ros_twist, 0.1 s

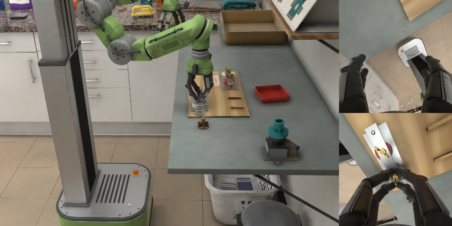R 482 -304 59, 0 0 -100, 92 -40 0, 0, tips 19 -8 147, 18 5 147, -18 8 147, -18 -7 146. L 362 145 167, 0 -2 -100, -52 -85 2, 126, tips 18 74 147, 18 -74 147, -18 -74 147, -18 74 147. Base. Camera 458 -1664 726, -6 88 -48, 100 5 -3

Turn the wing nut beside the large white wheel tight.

right_twist: {linear: {x: 0.001, y: -0.001, z: -0.009}, angular: {x: -0.01, y: 0.02, z: -1.98}}
right_gripper: {position: 0.000}
right_thumb: {thumb_x: 0.000, thumb_y: 0.000, thumb_z: 0.000}
right_index: {index_x: 0.000, index_y: 0.000, index_z: 0.000}
right_middle: {middle_x: 0.000, middle_y: 0.000, middle_z: 0.000}
right_ring: {ring_x: 0.000, ring_y: 0.000, ring_z: 0.000}
left_twist: {linear: {x: 0.000, y: 0.000, z: 0.000}, angular: {x: 0.00, y: 0.00, z: 0.00}}
left_gripper: {position: 0.126}
left_thumb: {thumb_x: 0.000, thumb_y: 0.000, thumb_z: 0.000}
left_index: {index_x: 0.000, index_y: 0.000, index_z: 0.000}
left_middle: {middle_x: 0.000, middle_y: 0.000, middle_z: 0.000}
left_ring: {ring_x: 0.000, ring_y: 0.000, ring_z: 0.000}
cmd_vel: {linear: {x: 0.000, y: 0.000}, angular: {z: 0.00}}
